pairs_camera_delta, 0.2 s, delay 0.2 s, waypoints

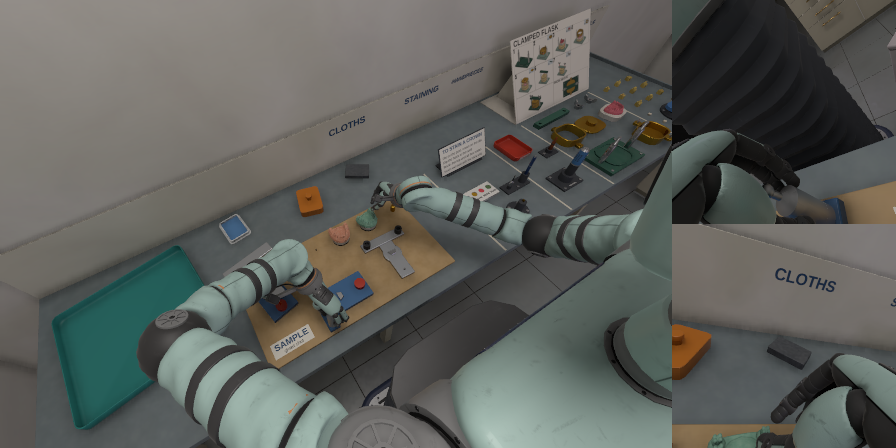R 111 -58 929, -40 53 74, 1 -81 59, 5, tips 13 27 104, 13 52 105, 6 37 62. L -13 227 772, 8 59 80, -85 -38 36, 24, tips 13 -21 104, 20 -57 105, 5 -58 106. Base. Camera 827, -8 -59 -80

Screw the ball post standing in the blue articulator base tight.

R: position x=+0 y=+0 z=+1 rotation rx=+0.1 ry=+0.4 rz=+0.3 grip=+1 thumb thumb_x=-1 thumb_y=+0 thumb_z=+0 index index_x=+0 index_y=+0 index_z=+0 middle middle_x=+0 middle_y=+0 middle_z=+0 | L: position x=+0 y=+1 z=-1 rotation rx=-3.5 ry=-26.8 rz=-36.6 grip=-9 thumb thumb_x=+0 thumb_y=-4 thumb_z=+0 index index_x=+0 index_y=+5 index_z=+0 middle middle_x=+0 middle_y=+4 middle_z=+0 | base forward=+0 left=+0 turn_left=+0.0
